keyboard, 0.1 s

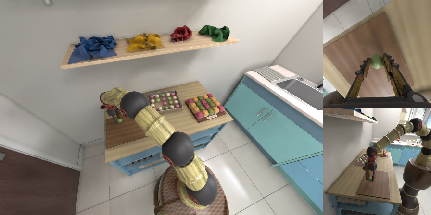R -372 806 517, 0 100 0, 11 0 99, 43. Base. Camera 1741, 0 77 64, 100 -1 0

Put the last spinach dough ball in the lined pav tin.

> d20 r3 w14 q4 x1
